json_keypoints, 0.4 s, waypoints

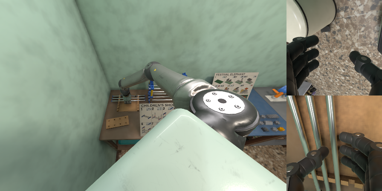R 636 -315 820, 21 -17 -96, -73 62 -27, 16, tips 0 -18 143, 23 17 146, 0 16 146, -23 18 145. L -193 315 524, -32 25 -91, 50 -77 -39, 50, tips 0 34 145, 23 -33 147, 0 -33 147, -23 -33 147. Base. Head -41 52. Camera 110 -50 1616, 46 -41 -78, -66 -75 0
{"right": {"points": [610.7, -294.7, 935.6, 649.7, -326.2, 825.1, 622.9, -303.5, 815.2], "thumb": [0.0, -17.8, 143.2], "index": [23.0, 16.8, 145.6], "middle": [0.0, 16.4, 145.8], "ring": [-23.0, 17.5, 145.5]}, "left": {"points": [-154.0, 284.9, 633.4, -175.4, 288.4, 510.4, -210.3, 342.4, 537.8], "thumb": [0.0, 34.5, 144.8], "index": [23.0, -33.1, 146.6], "middle": [0.0, -33.1, 146.6], "ring": [-23.0, -33.1, 146.6]}, "base": [0.0, 0.0, 0.000], "head": [-0.722, 0.901]}

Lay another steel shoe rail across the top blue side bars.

{"right": {"points": [614.0, -298.6, 917.5, 654.9, -331.6, 807.7, 624.7, -306.0, 796.5], "thumb": [0.0, -19.9, 144.9], "index": [23.0, 18.2, 146.5], "middle": [0.0, 18.9, 146.7], "ring": [-23.0, 18.2, 146.5]}, "left": {"points": [-153.9, 285.2, 633.4, -175.3, 288.6, 510.3, -210.3, 342.6, 537.7], "thumb": [0.0, 34.8, 144.9], "index": [23.0, -33.3, 146.7], "middle": [0.0, -33.3, 146.7], "ring": [-23.0, -33.3, 146.7]}, "head": [-0.721, 0.900]}
